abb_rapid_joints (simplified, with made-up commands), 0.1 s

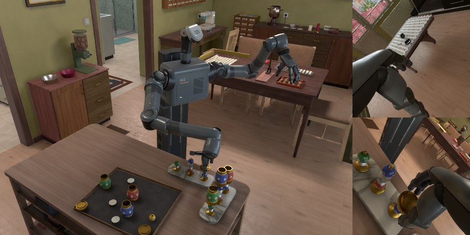R joints 56 44 -51 79 106 -101 -100, 538 -160 102, -1 -1 -100, -81 59 1, 59, tips 17 9 124, 27 84 125, 6 84 125, -13 40 66. L joints 0 77 47 120 85 -103 20, 422 462 445, 0 0 -100, -100 0 0, 96, tips 17 13 122, 29 -106 123, 6 -107 125, -18 -107 121. Torso joints 674. Camera 1441 -857 1020, -76 43 -49, 49 87 2
T_ROB_R: MoveAbsJ [56.2,43.8,-51.2,78.6,105.6,-101.1,-100.2], v10, fine, tool0;
T_ROB_R: g_MoveTo 58.7;
T_ROB_R: Set_thumb [16.9,8.9,123.6];
T_ROB_R: Set_index [26.9,84.0,124.7];
T_ROB_R: Set_middle [5.6,84.2,124.9];
T_ROB_R: Set_ring [-13.1,40.3,66.5];
T_ROB_L: MoveAbsJ [-0.3,76.7,47.4,120.1,85.5,-103.3,20.5], v10, fine, tool0;
T_ROB_L: g_MoveTo 96.0;
T_ROB_L: Set_thumb [16.8,12.6,122.0];
T_ROB_L: Set_index [29.1,-106.0,123.5];
T_ROB_L: Set_middle [5.6,-106.9,124.6];
T_ROB_L: Set_ring [-18.0,-107.0,121.0];
Set_torso [673.9];

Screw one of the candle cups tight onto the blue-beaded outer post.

T_ROB_R: MoveAbsJ [56.0,44.0,-51.1,79.0,105.5,-100.6,-99.8], v20, fine, tool0;
T_ROB_R: g_MoveTo 53.9;
T_ROB_R: Set_thumb [16.9,12.4,123.6];
T_ROB_R: Set_index [26.9,80.5,124.7];
T_ROB_R: Set_middle [5.6,80.7,124.9];
T_ROB_R: Set_ring [-13.2,40.3,66.6];
